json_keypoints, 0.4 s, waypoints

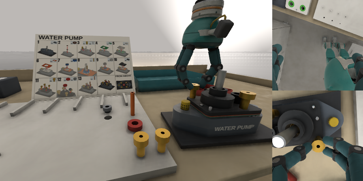R 377 -325 112, 0 0 -100, 47 88 0, 19, tips 0 -19 145, 12 17 146, -12 17 146. L 344 275 398, 0 0 -100, 0 -100 0, 126, tips 0 75 145, 12 -74 147, -12 -74 147. Base. Head -29 18. Camera 190 -45 188, 83 -45 -31, -48 -88 0
{"right": {"points": [377.0, -324.9, 231.8, 367.5, -341.9, 111.8, 385.5, -307.9, 111.7], "thumb": [0.0, -18.7, 144.9], "index": [11.5, 17.3, 146.3], "middle": [-11.5, 16.6, 146.0]}, "left": {"points": [343.8, 275.5, 517.7, 343.9, 202.3, 397.8, 343.6, 348.4, 397.7], "thumb": [0.0, 75.1, 145.4], "index": [11.5, -74.1, 146.5], "middle": [-11.5, -74.1, 146.5]}, "base": [0.0, 0.0, 0.000], "head": [-0.499, 0.319]}

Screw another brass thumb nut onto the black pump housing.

{"right": {"points": [378.9, -325.3, 231.8, 386.5, -344.6, 111.8, 370.8, -306.6, 111.8], "thumb": [0.0, -19.5, 144.6], "index": [11.5, 18.4, 146.1], "middle": [-11.5, 18.1, 145.9]}, "base": [-0.1, 0.0, 0.000], "head": [-0.496, 0.317]}
